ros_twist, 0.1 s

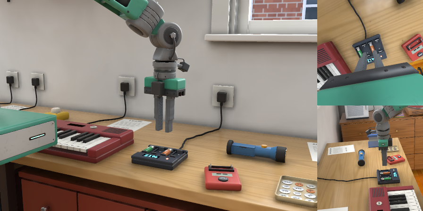R 385 412 101, -1 0 -100, 99 -14 0, 22. Camera 791 -468 355, -43 88 -19, 90 43 1

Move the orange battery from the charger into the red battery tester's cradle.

twist: {linear: {x: 0.016, y: -0.006, z: -0.072}, angular: {x: 0.01, y: 0.02, z: 0.36}}
gripper: {position: 0.022}
